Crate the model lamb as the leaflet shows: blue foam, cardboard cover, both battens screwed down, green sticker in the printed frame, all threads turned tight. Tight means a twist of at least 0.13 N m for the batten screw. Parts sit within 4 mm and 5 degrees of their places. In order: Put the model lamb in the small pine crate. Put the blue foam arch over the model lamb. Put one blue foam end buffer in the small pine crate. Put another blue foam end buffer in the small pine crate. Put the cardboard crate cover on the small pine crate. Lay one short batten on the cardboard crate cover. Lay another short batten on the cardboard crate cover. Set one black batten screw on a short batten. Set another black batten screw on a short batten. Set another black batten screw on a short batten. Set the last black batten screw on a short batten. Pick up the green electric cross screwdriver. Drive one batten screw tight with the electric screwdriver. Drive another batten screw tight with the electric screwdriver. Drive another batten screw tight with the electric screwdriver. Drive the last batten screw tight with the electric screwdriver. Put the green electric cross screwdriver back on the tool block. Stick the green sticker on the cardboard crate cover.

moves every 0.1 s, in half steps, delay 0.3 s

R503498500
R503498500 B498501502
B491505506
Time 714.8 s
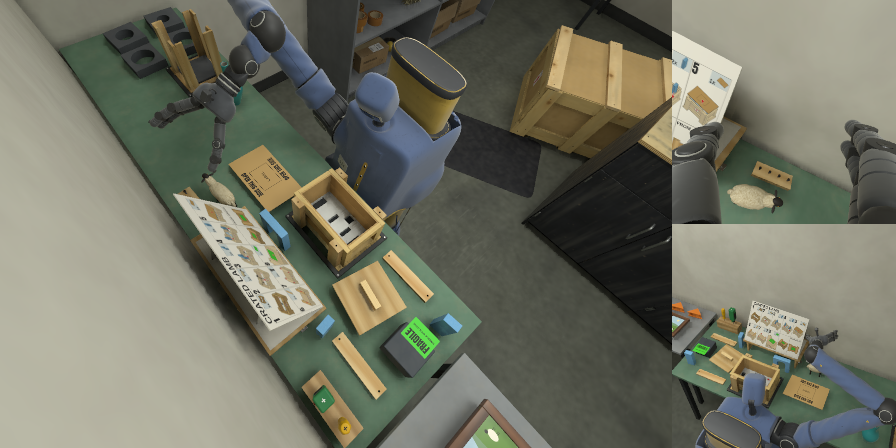C565 R411665390438550440422469554152t500408677i515590678m485590678e426635540

B482509513
B473514520
B464518525
B457522530
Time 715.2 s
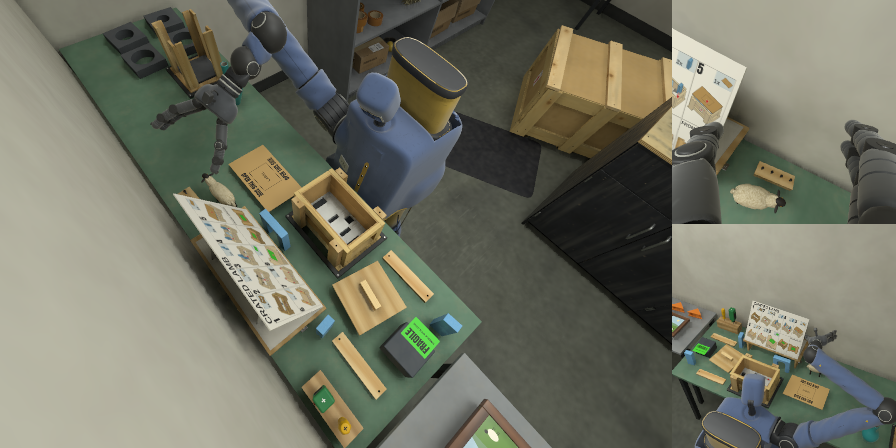C565 R414666389439550439421469553152t500408677i515590678m485590678e427635540

B450524536
B445527539
B441529542
B438530544
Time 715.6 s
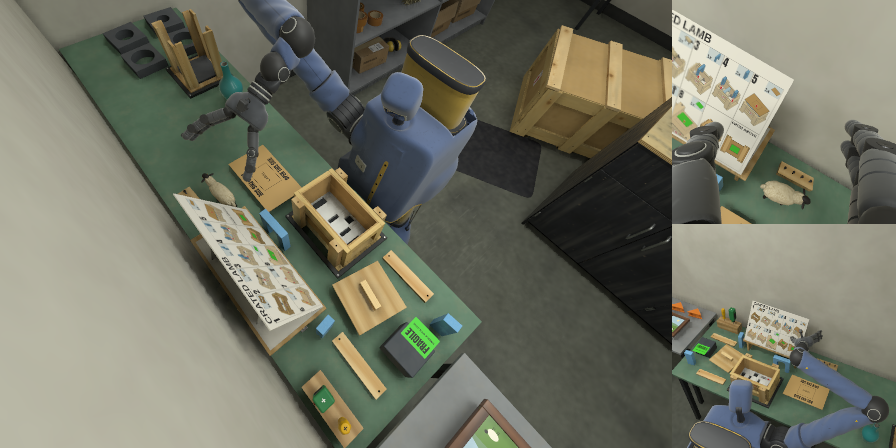C565 R438665381444550434417469547152t500408677i515590678m485590678e437635533

B437530545
B438530544
B440529542
B443528540
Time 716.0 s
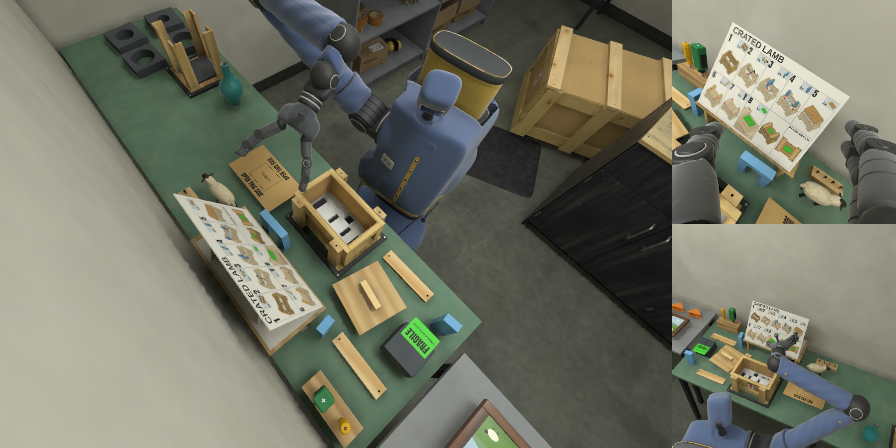C565 R476665371453550428412469536152t500408677i515590678m485590678e455635523

B448526537
B454523532
B462519527
B470515522
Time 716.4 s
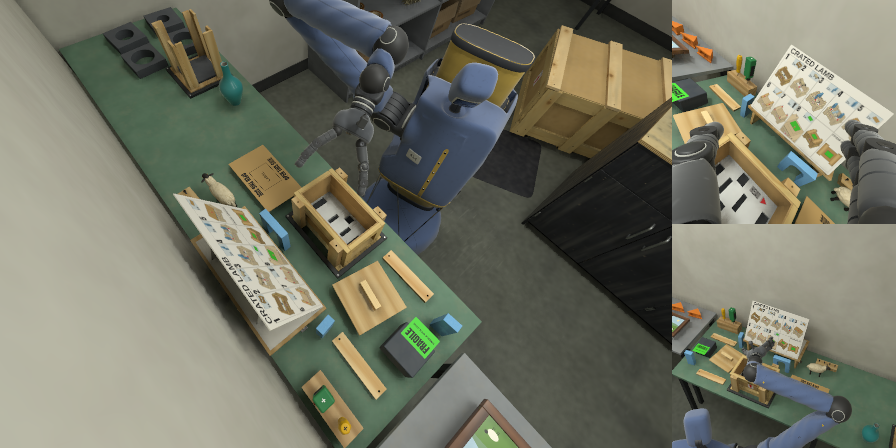C565 R514665367462550422408469525152t500408677i515590678m485590678e475635514

B478511515
B488506508
hold
hold
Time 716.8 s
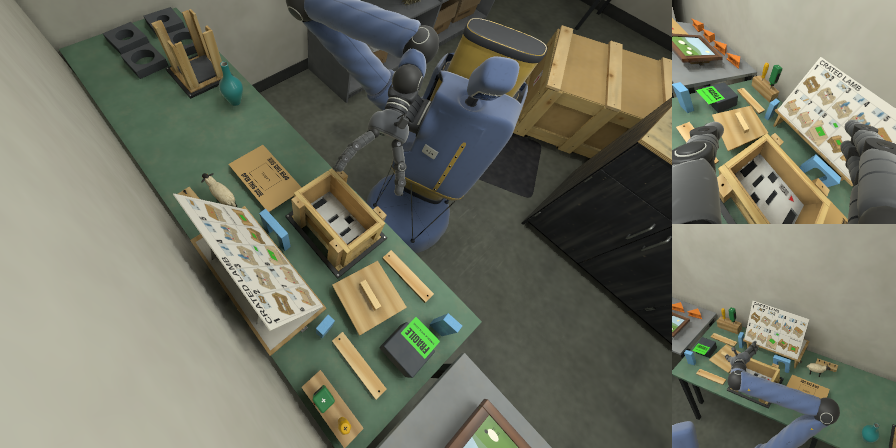C565 R537666367468550420407469518152t500408677i515590678m485590678e488635510

hold
hold
R506496503
R503496500
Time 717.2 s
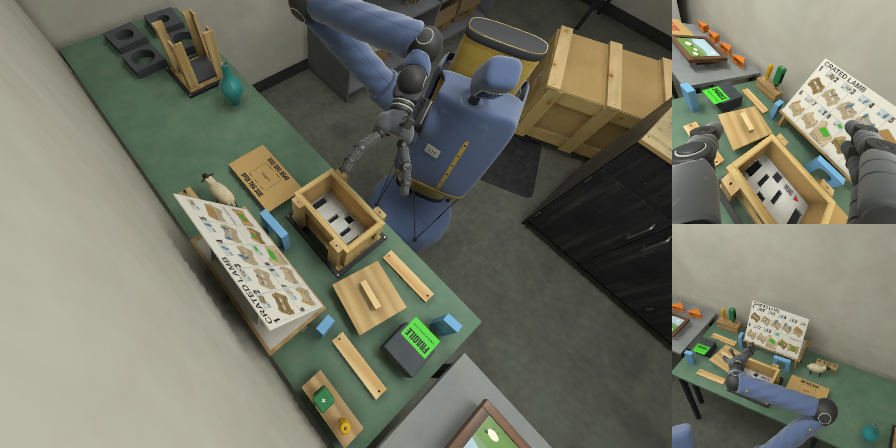C565 R539666367469550419406469517152t500408677i515590678m485590678e491635510

R503490500e494498503
R503482500e494488503
R504474501e494482503
R504470501e494478503
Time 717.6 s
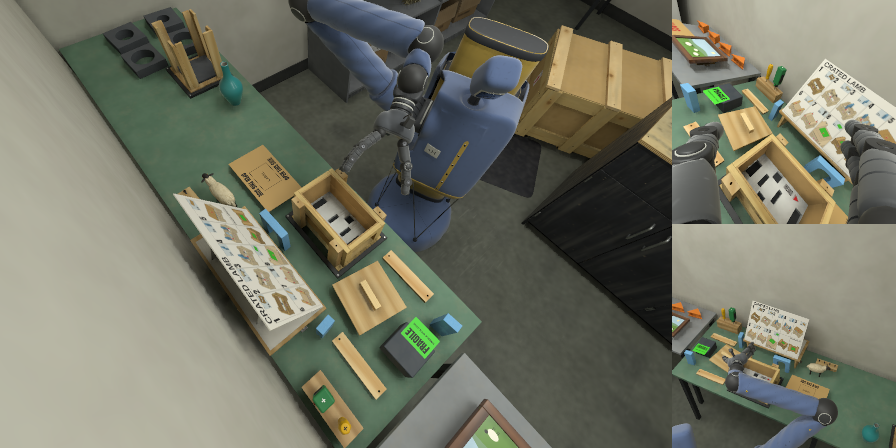C565 R539665367469550419406469517152t500408677i515590678m485590678e491635510

R504464501e494472503
R503456500e494466503
R503452500e494464503
R504446501e496462504
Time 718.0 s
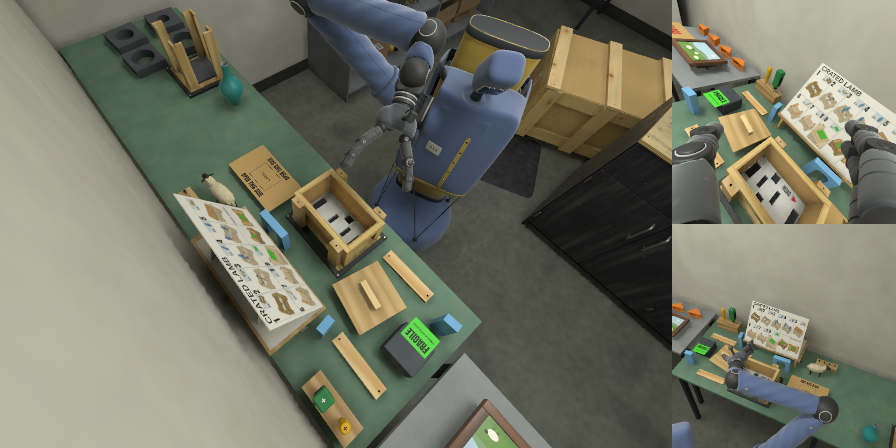C565 R539661367469550419406469517152t500408677i515590678m485590678e491630510

R503446503e496462504
R503450503e494462503
R503452500e493462501
R503454500e494462503
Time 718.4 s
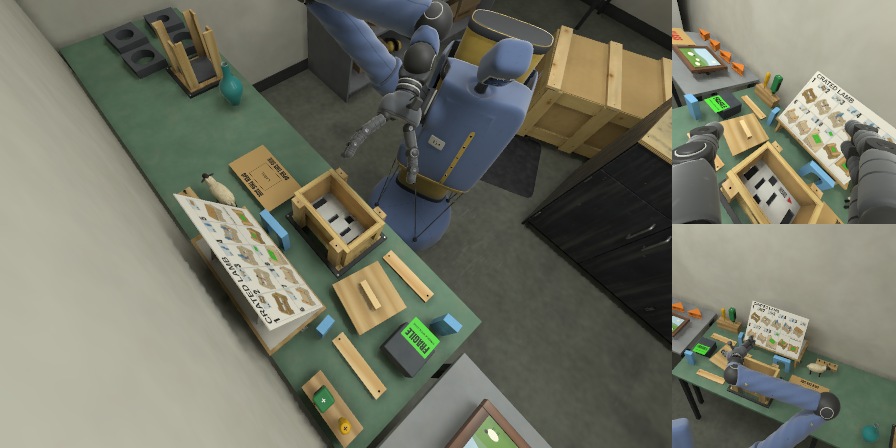C565 R539649367469550419406469517152t500408677i515590678m485590678e491621510

R503454500e494462503
R504456501e494464503
R504454501e494464503
R504452501e494464503
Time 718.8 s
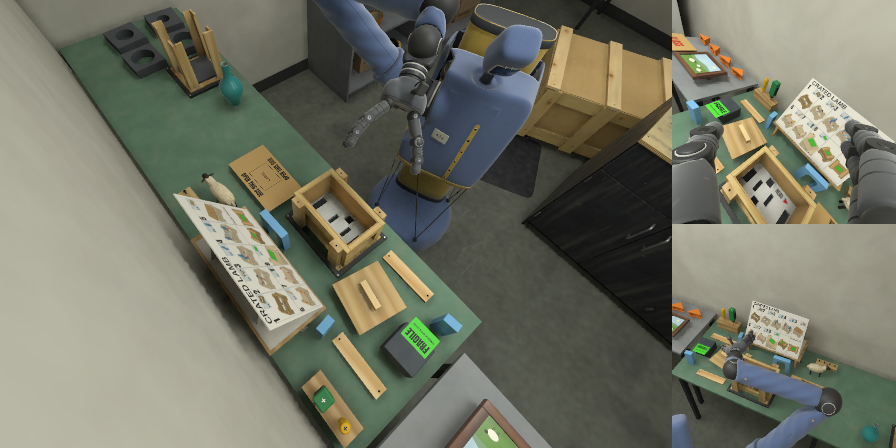C565 R539640367469550419406469517152t500408677i515590678m485590678e491612510

R504454501e494464503
R503458500e494466503
R503460500e494466503
R504454501e494464503
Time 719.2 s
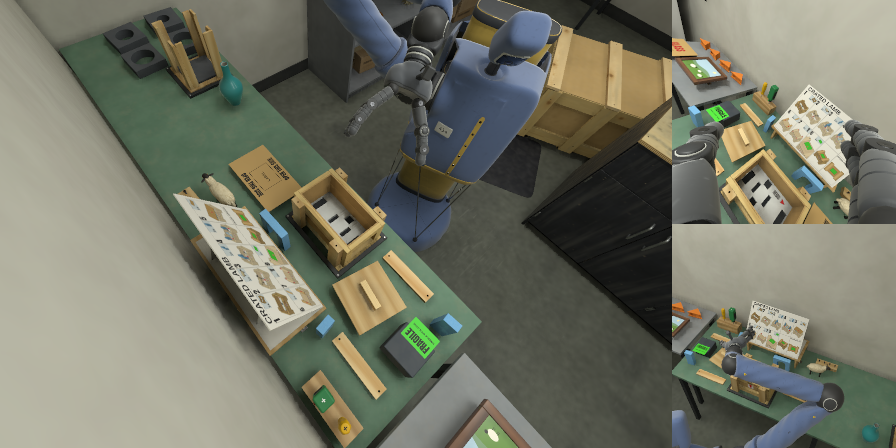C565 R539630367469550419406469517152t500408677i515590678m485590678e491603510

R504454501e494464503
R504456501e494466503
R504458501e494468503
R504458501e494468503
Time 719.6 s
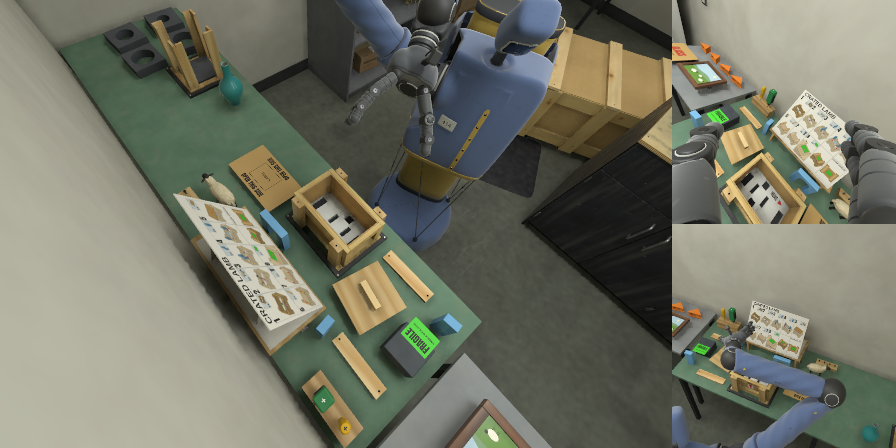C565 R539621367469550419406469517152t500408677i515590678m485590678e491594510

R503458500e493466504
R503456500e493464504
R504454501e494464503
R504454501e494466503
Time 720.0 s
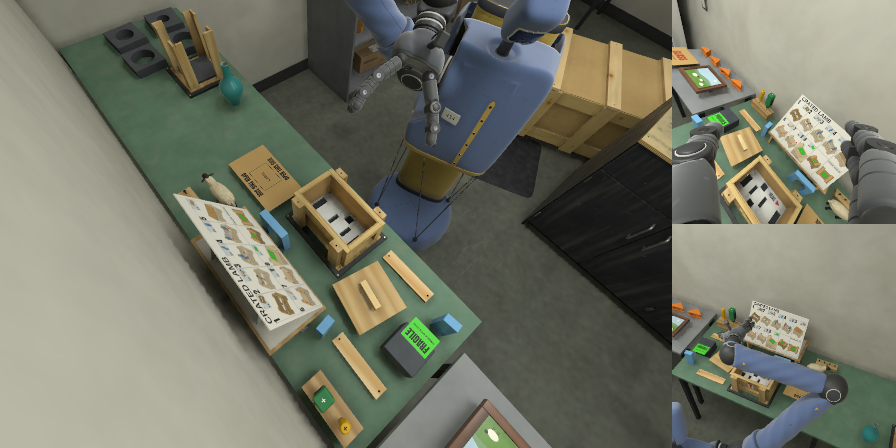C565 R539613367469550419406469517152t500408677i515590678m485590678e491585510

R504458501e492468503
R504460501e492466503
R504456501e493464504
R504452501e494464503
